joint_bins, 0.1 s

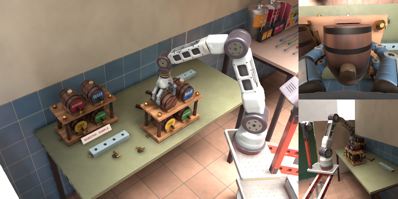R joints 26 17 104 0 58 -62, 750 -226 242, 0 0 -100, 81 59 0, 95, tips 19 -55 147, 18 55 147, -18 55 147, -18 -56 147. Torso joints 366. Base. Camera 925 1134 1329, -5 -78 -63, -100 6 0

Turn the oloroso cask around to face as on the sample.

128 126 126 128 131 128 161 128 128 128 128 129 129 128 128 128 128 127 129 128 128 128 128
